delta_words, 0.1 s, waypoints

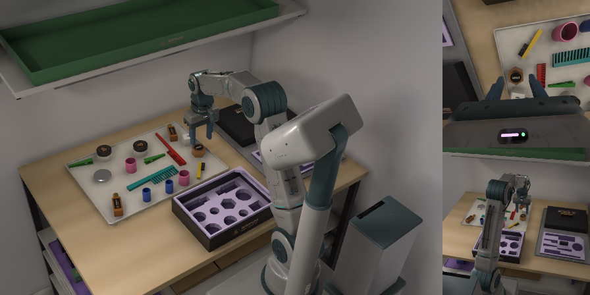R -22 1058 1340, 0 100 0, -83 0 -56, 54. Base. Camera 1145, 3 63 77, 100 -4 0

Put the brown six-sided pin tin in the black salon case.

R left 7 down 18 away 16 tipaway 0 B500500500
